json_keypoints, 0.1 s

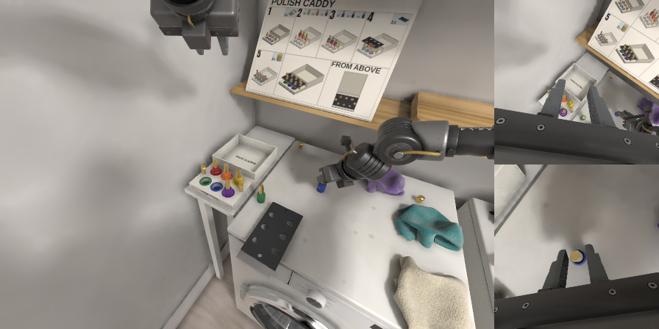R 613 -292 62, 56 11 -82, 20 -98 0, 27. L 565 37 469, 78 -8 -63, -11 -99 -1, 35. Base. Head -3 41. Camera 134 -5 557, 75 -4 -66, -5 -100 0
{"right": {"points": [546.4, -306.0, 161.1, 608.6, -269.2, 62.4, 617.8, -315.5, 62.3]}, "left": {"points": [472.3, 46.6, 544.1, 562.4, 10.0, 468.7, 568.2, 64.7, 469.1]}, "base": [0.0, 0.0, 0.000], "head": [-0.052, 0.720]}

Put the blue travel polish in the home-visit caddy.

{"right": {"points": [546.6, -305.1, 160.9, 609.4, -271.4, 62.2, 617.4, -311.6, 62.1]}, "head": [-0.051, 0.719]}
